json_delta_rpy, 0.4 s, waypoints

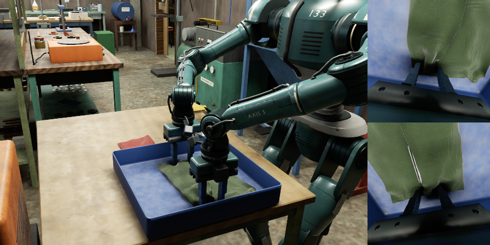R 464 -76 20, -1 0 -100, 100 -6 -1, 42. L 496 154 22, 1 0 -100, -100 8 -1, 42. Base. Camera 891 757 518, -43 -83 -37, -89 45 2

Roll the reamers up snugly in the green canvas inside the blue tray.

{"right": {"position": {"x": 0.1, "y": -0.1, "z": 0.1}, "rotation": {"roll": -0.4, "pitch": 0.0, "yaw": -0.3}, "grip": 0.35}, "left": {"position": {"x": 0.0, "y": 0.0, "z": 0.1}, "rotation": {"roll": 0.0, "pitch": -0.1, "yaw": -0.4}, "grip": 0.33}, "base": {"forward": -0.3, "left": -0.9, "turn_left": 0.1}}
